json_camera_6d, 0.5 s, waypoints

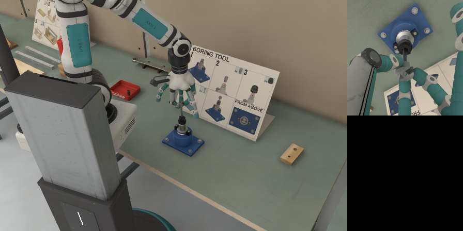R 29 -48 1343, 5 76 64, 60 -54 59, 20, tips 0 -19 145, 89 -29 145, 10 14 145, -11 14 146, -89 -29 145. Base. Camera 1864, -5 -76 -64
{"arm": {"position": [0.029, -0.048, 1.343], "rotation": [-0.798, -0.357, 0.485, 0.600, -0.537, 0.592], "gripper": 0.020, "thumb": [0.000, -0.019, 0.145], "index": [0.089, -0.029, 0.145], "middle": [0.010, 0.014, 0.145], "ring": [-0.011, 0.014, 0.146], "little": [-0.089, -0.029, 0.145]}, "base": [0.000, 0.000, 0.000]}

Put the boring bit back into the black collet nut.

{"arm": {"position": [0.029, -0.035, 1.354], "rotation": [-0.798, -0.357, 0.485, 0.600, -0.538, 0.592], "gripper": 0.005, "thumb": [0.000, -0.006, 0.139], "index": [0.089, -0.029, 0.145], "middle": [0.005, 0.005, 0.139], "ring": [-0.006, 0.005, 0.141], "little": [-0.089, -0.029, 0.145]}, "base": [0.000, 0.000, 0.000]}
